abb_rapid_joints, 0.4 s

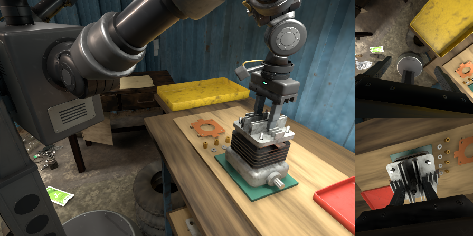R joints -1 124 -9 111 -67 27 -34, 343 -584 1028, 0 0 -100, 52 85 0, 41. L joints 127 0 -114 76 -77 42 163, 551 48 1102, 0 0 -100, 0 -100 0, 110. Torso joints 682. Camera -173 -690 1297, 70 53 -48, 61 -79 0
T_ROB_R: MoveAbsJ [-1.3,123.5,-9.0,111.4,-67.3,27.4,-33.8], vmax, fine, tool0;
T_ROB_R: g_MoveTo 40.7;
T_ROB_L: MoveAbsJ [127.2,0.0,-113.9,75.9,-77.2,41.7,162.7], vmax, fine, tool0;
T_ROB_L: g_MoveTo 110.0;
Set_torso [682.0];

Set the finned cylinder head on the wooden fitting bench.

T_ROB_R: MoveAbsJ [0.3,127.0,-8.1,109.6,-69.1,32.0,-35.6], vmax, fine, tool0;
T_ROB_R: g_MoveTo 30.7;
T_ROB_L: MoveAbsJ [127.2,0.0,-113.8,76.0,-77.2,41.6,162.8], vmax, fine, tool0;
